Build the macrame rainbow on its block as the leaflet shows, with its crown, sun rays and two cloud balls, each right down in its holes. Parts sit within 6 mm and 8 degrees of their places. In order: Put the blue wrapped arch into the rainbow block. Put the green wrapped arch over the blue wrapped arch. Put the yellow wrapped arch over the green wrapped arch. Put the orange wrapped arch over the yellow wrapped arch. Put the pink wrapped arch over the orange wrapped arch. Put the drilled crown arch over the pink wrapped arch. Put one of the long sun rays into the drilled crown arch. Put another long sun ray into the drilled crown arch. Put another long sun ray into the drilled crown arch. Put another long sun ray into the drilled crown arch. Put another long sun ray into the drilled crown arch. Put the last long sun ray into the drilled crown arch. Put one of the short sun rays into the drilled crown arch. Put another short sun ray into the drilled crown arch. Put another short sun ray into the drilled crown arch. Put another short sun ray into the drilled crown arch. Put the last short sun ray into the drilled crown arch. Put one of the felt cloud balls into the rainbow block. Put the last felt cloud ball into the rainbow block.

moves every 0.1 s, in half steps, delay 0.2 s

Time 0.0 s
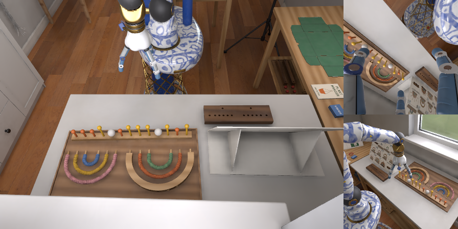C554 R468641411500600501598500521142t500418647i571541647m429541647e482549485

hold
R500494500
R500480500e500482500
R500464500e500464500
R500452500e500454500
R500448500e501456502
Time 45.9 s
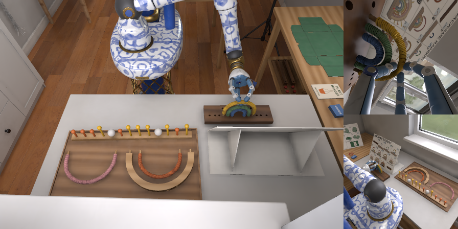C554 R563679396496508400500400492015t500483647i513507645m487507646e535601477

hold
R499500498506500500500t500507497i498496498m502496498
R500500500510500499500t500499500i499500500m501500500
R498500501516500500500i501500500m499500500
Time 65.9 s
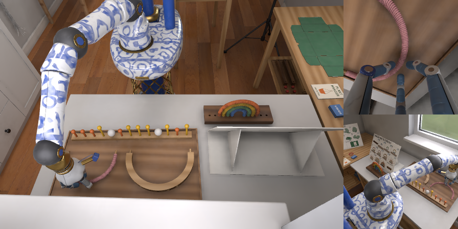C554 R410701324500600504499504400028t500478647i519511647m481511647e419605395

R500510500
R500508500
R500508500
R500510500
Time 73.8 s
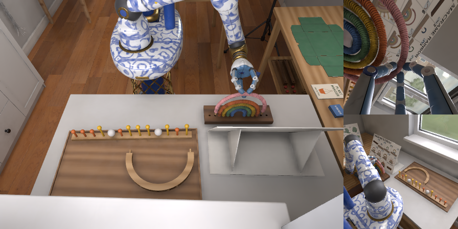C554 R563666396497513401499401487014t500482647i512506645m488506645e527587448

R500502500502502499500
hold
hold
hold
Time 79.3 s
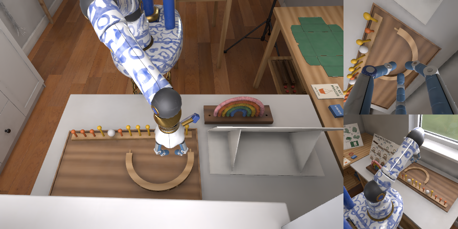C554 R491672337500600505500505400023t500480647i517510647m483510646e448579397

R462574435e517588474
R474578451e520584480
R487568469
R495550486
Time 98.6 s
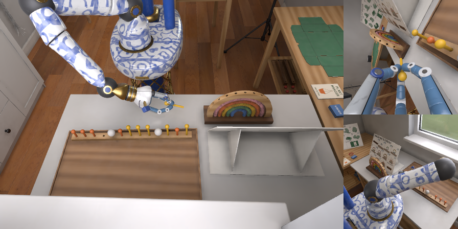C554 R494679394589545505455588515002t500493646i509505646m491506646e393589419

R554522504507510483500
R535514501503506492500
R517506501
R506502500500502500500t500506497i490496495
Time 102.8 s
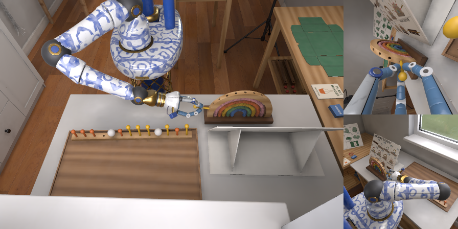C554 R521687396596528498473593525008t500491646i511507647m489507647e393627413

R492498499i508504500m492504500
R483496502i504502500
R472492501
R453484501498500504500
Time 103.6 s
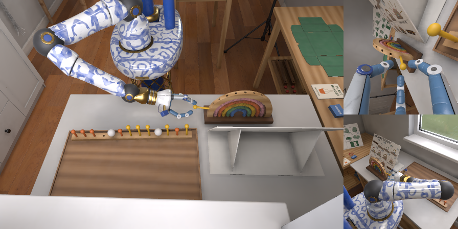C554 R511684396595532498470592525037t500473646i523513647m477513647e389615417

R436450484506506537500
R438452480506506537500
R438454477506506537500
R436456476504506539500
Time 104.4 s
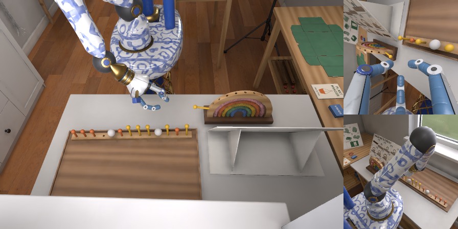C554 R482667389566575494431563536038t500473646i523513647m477513647e419551433

R429494467506506540500
R432506464506506540500
R434520464506508540500
R441538469504508539500
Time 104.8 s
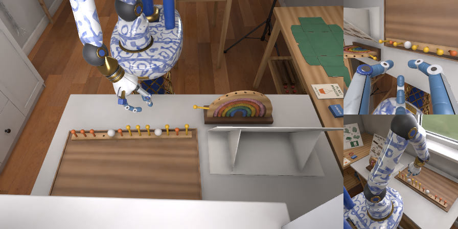C554 R466664383542590495419540543038t500473646i523513647m477513647e434544437

R449550472504506539500
R465556478504506539500
R478556484503506534500
R491546492501504523500
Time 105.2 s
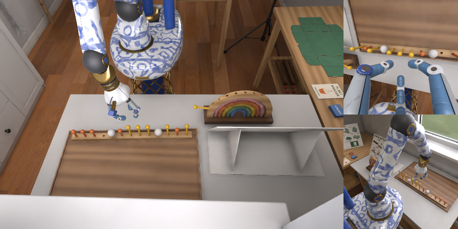C554 R452671377517599498414516548038t500473646i523513647m477513647e441546429

R499532498
R500518500
R500506500500498503500
hold
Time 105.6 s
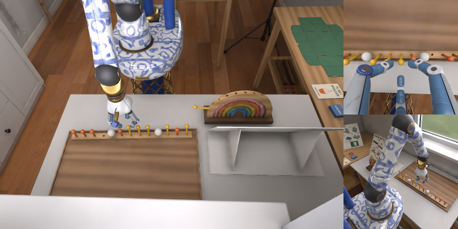C554 R449681375501600500414501551038t500473646i523513647m477513647e448551421

hold
R500516500t500503500i497499500m503499500e492510488
R499534498t500505500i495498500m505497500
R499544498i495497500
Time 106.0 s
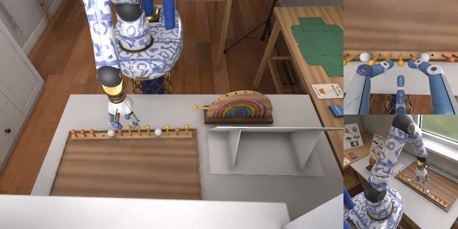C554 R449681375500600500413500550038t500473646i523513647m477513647e449551420

R500542500t500505500i496497500m505497500
R500534500t500505500i496497500m505497500
R500522500t500505500i495497500m505497500
R500510500t500505500i495497500m505497500
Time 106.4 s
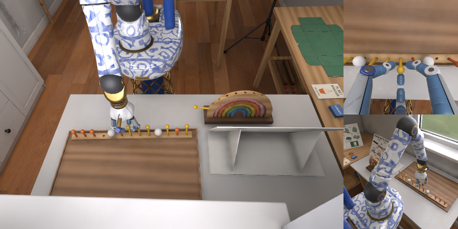C554 R449690375500600500413500550027t500479646i518511647m482511647e448556415

Rt500505500i495497500m505497500
R498500501t500505500i495497500m505497500
Rt500505500i495497500m505497500
Rt500505500i495497500m505497500
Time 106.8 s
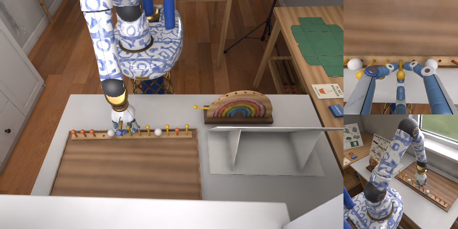C554 R449693374500600500413500550013t500485647i513507647m488507647e448558413

Rt500505500i495497499m505497499
Rt500502498i496498497m504497497
R500498500t500505496i491495494m508495494
R500488500t500507495i489494493m511494493
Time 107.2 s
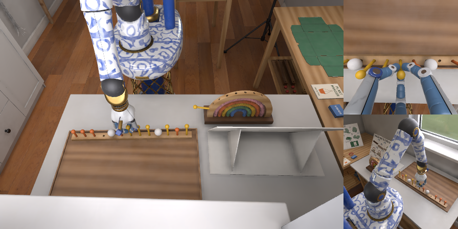C554 R448693375500600500413500550005t500490647i509505648m491505648e448558413

R500474500500502500500i490495494m510495494
R501454504500504497500
R505440514503508495500i491494495
R516434539508516488500
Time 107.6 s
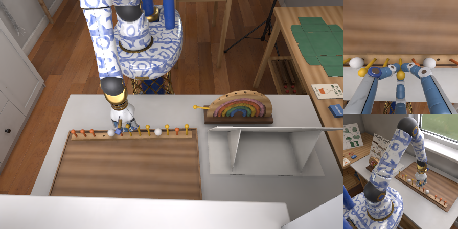C554 R448690375500600500414500551003t500490646i508505646m492504647e448556415

R530438562511524482500
R540444576511528480500
R547448584513530478500
R554450583514530477500
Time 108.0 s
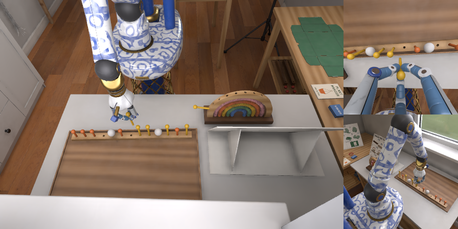C554 R452677382508600503420504560003t500490646i508505647m492504646e446547426

R561450582513530475500
R570452574513530475500
R576454566514530477500
R586456553514528477500
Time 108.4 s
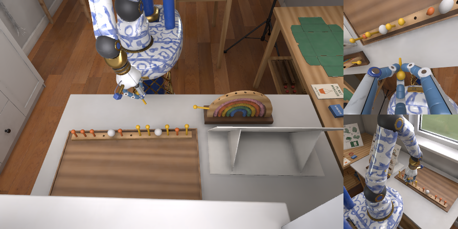C554 R464666399524597507436510576003t500490646i508505647m492504646e447539442

R594458538513528475500
R601464518515530474500
R604470497515530474500
R605480475513530475500
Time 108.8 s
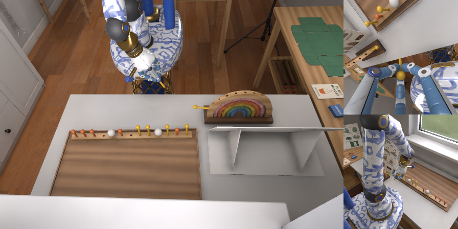C554 R482656411541591508456512589003t500490646i508505647m492504646e451535456

R603492460513530475500
R598506452512530474500e491522423
R593520445510530475500
R581532453510530478500
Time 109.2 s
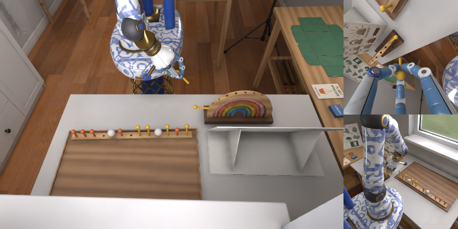C554 R504652407556582506477508597003t500490646i508505647m492504646e453536451

R570538468508526482500
R548534482505518488500
R529526493502508493500
R514514498i492493494m510496494
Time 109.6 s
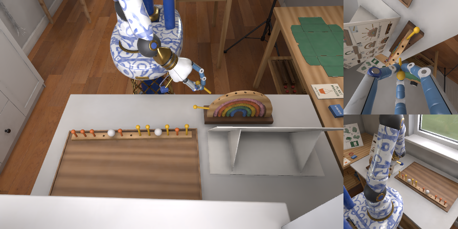C554 R522658397568573500498502600003t500490646i508505647m492504646e451543432

hold
hold
hold
R501502502
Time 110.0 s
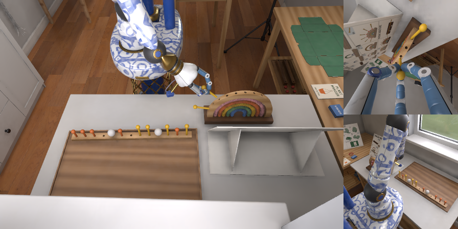C554 R526661396570571498501501600003t500490646i509504646m492504646e451547426

R503506503
R504508502503500500500
R506508500
R507508499
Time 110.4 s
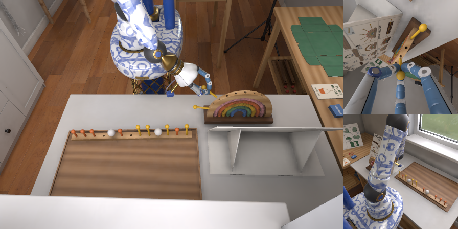C554 R526662397570571498501501600003t500490646i509504646m492504646e451547426

R508508501
R507508499
R507508499
R507506499
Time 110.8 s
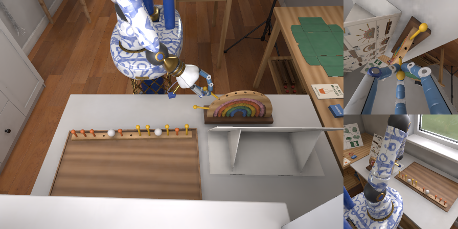C554 R528664397570571499501500600003t500490646i509504646m492504646e451549423

R507506502
R507508502
R508508501
R507506499
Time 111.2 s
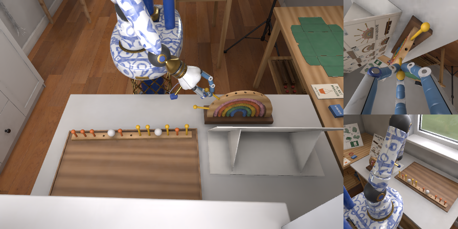C554 R530665397570571499501500600003t500490646i509504646m492504646e452551421

R507506499
R507508499
R508508501
R506506500
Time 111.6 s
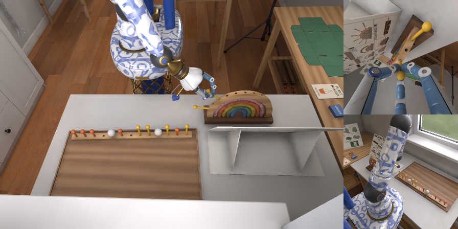C554 R531667397570571499501500600003t500490646i509504646m492504646e453552420

hold
R500500500
hold
hold
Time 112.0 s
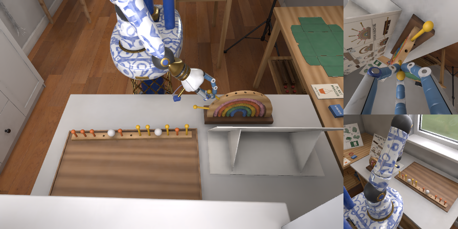C554 R532668397570571499502500600003t500490646i509504646m492504646e453553418

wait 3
R500500500498498501500t500504498i495496497m506498497
R500500500497498500500t500501500i499499500m501500500
Rt500499500i501500500m499500500
Rt500498500i501501500m499501500
Ri502501499m498501499
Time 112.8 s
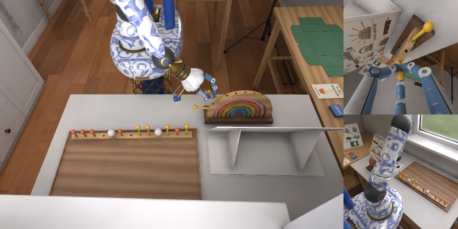C554 R532668397570571499501501600005t500489646i509505647m491505647e453553418

Rt500498500
Rt500493500i507504500m493504500
R500498500t500487501i511507501m488507501
R497496500t500488501i511507501m488507501
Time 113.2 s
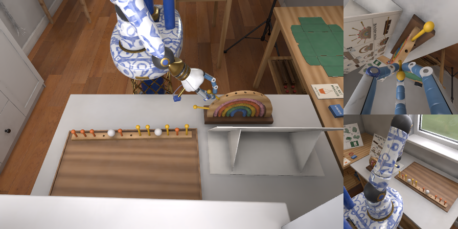C554 R532668397570571499501501600008t500487646i511506646m490505646e453553418

R494492500t500493500
R487488501t500497500
R480480501500498500500
R466466500498496501500
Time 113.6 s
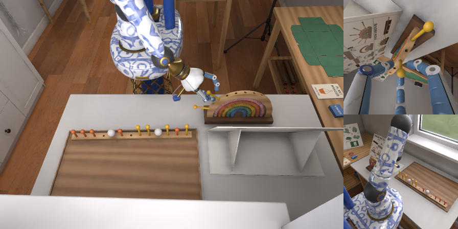C554 R532667397570571499501501600035t500474647i522512647m478512647e453552419

R451454498497492505500
R438454493495484512500
R427460486492476518500
R421468479490470522500
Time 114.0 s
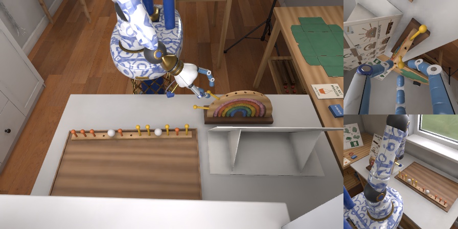C554 R524660396569572499498503600038t500473647i523513647m477513647e451546428

R418476476488470523500
R418486473488470523500
R418492470488470523500
R418498470488470523500
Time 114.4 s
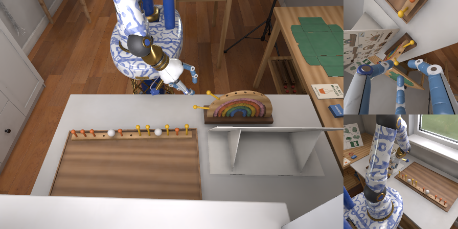C554 R508654393558581506478509597038t500473647i523513647m476513647e452540438

R420502469488470523500
R419508467488468523500
R421514468488470523500
R423522469488470523500
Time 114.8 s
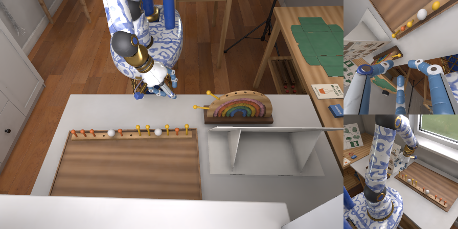C554 R490653387543590509457512589038t500473647i523513647m476513647e451540439

R424530471488470523500
R428540470488470523500
R435548471487470522500
R446560475486470523500
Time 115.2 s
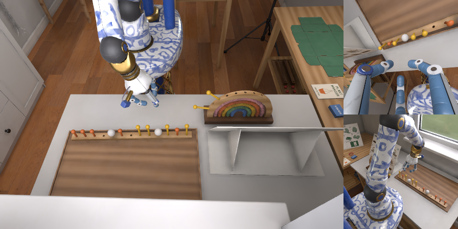C554 R473658381526596509437510577038t500473647i523513647m476513647e449542435

R457570481486470523500
R472570490489472520500
R486564493490478519500
R495552497492486512500
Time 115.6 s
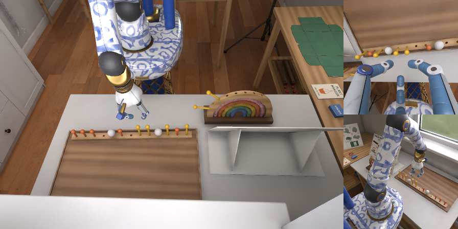C554 R461670376510599504421505561038t500473647i523513647m476513647e450547427

R500536500495492507500
R500518500
hold
hold
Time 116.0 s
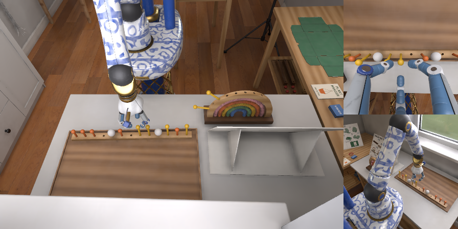C554 R458681375500600500414500551038t500473647i523513647m476513647e453551421

hold
R498516501t500506500i495497500m505498500e491510489
R497534500e492518478
R499542498t500506500i495497500m505498500
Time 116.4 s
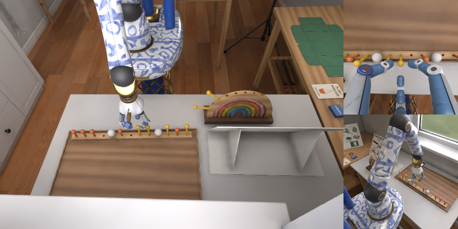C554 R458682375500600500414500551037t500473647i523513647m477513647e454551420

R500542500t500506500i495497500m505497500
R501534502t500506500i495497500m505497500
R500522500t500506500i495497500m505497500
R500510500t500506500i495497500m505497500
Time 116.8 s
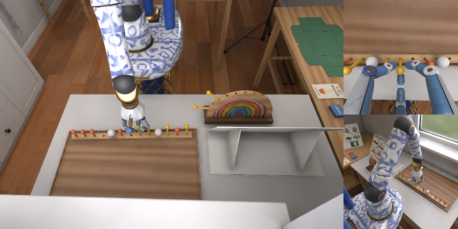C554 R458691375500600500414500551022t500482647i517510647m483510647e453556415

Rt500506500i495497500m505497500
Rt500506500i495497500m505497500
Rt500506500i494497500m505497500
Rt500506499i494497499m505497499
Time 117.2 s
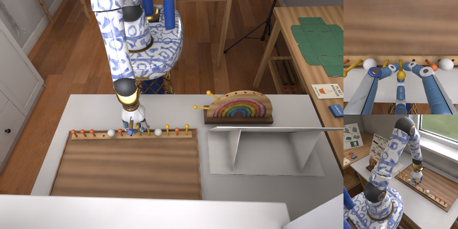C554 R458693375500600500414500551007t500490647i510506647m489506647e453558413

Rt500503498i495497497m505497497
Rt500506496i491495494m509494494
Rt500507495i489494492m511493492
R500488500m510494493
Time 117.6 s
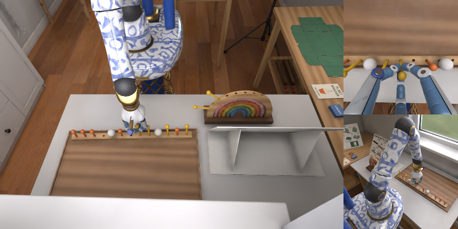C554 R458693375500600500414500551004t500492647i509505648m490506648e453558413

R500474500i490495494m510495494
R501454504499496498500
R508440512499492498500
R520434533499482498500
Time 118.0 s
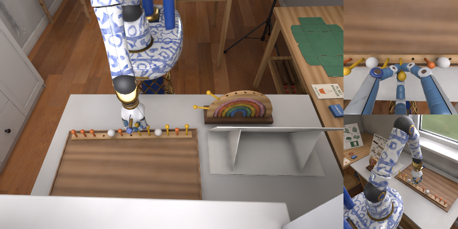C554 R458689375500600500414500550003t500492646i509504647m491505646e453556414

R536434554499474496500
R549438566498470494500
R556440571498468494500
R562442568498468494500
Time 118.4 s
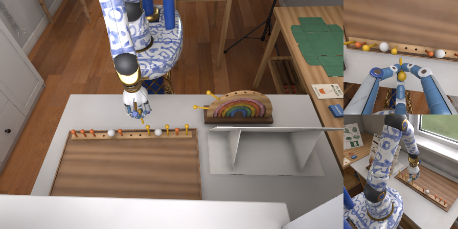C554 R464675383502600498407503537003t500493646i509504647m491505646e453546427

R566444567498468494500
R571446563498468494500
R575446559498468494500
R580446555498468494500
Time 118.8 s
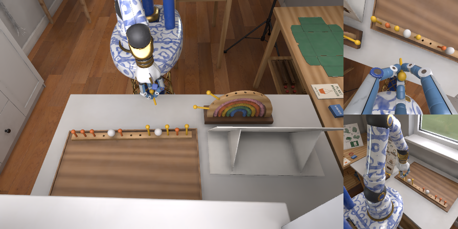C554 R477663397507600495401507515003t500493646i509504647m491505646e455538446

R583446550499468493500
R588448540499466493500
R593448531496466493500
R598450521496468493500
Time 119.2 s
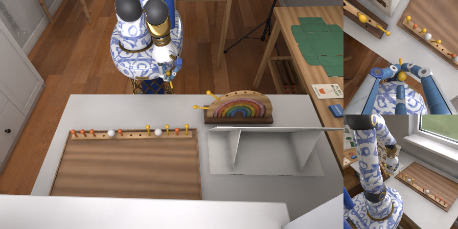C554 R494651408511599495401511491003t500493646i509504647m491505646e457534462

R600454514499468493500
R602458499499468493500
R603464484496468493500
R603474472496468493500
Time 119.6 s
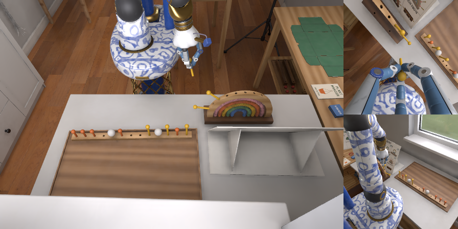C554 R514641412516599495406514468003t500493646i509504647m491505646e458534466

R602484462496468493500
R597500450496468493500
R587518445496468493500e534536402
R568538454496472493500
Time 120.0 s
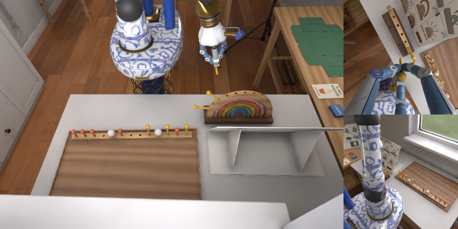C554 R535636405521598497417516446003t500493646i509504647m491505646e463537452

R551550467496476493500
R531544484498484494500
R515532493497494497500
R504518499i489496495
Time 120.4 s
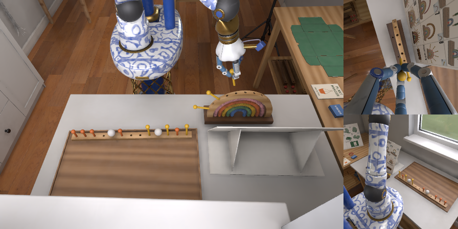C554 R549644397525597500430518431003t500493646i509504647m491505646e471544434

R503506500499500498500
R500500500
hold
hold
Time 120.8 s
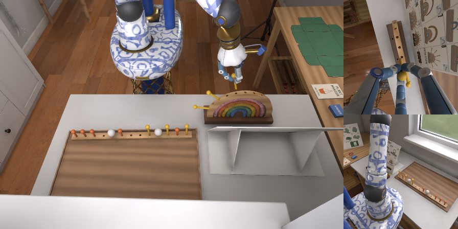C554 R550648396525597499431518430003t500493646i509505647m491505646e472546432

R499504498496500501500
R499508496491502502500
R500510497494502502500
R502510499
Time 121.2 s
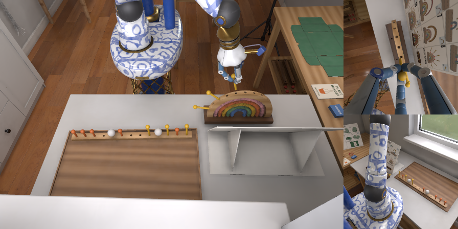C554 R550648396525597497431516430003t500493646i509505647m491505646e473546432

R502510499
R503510500
R503510500
R504510499
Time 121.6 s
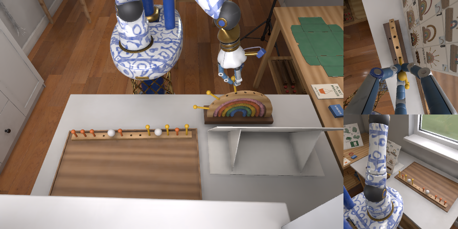C554 R550651396524597496430514430003t500493646i509505647m491505646e474547432

R503510500i489496493m511496495
R503512500
R503512500
R503510500
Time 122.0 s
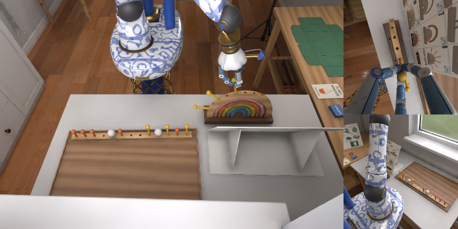C554 R551653396524597496430514430003t500493646i509505647m491506647e475548431

R503510500
R503510500
R503510500
R503510500
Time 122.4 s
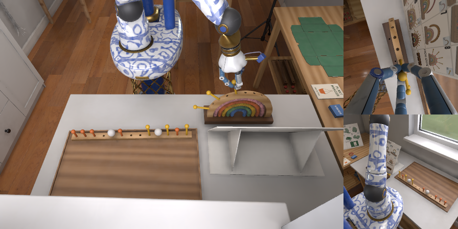C554 R552655396524597496430514430003t500493646i509505646m491506647e476549430

hold
R500500500
hold
R500500500
Rt500505498m511494494
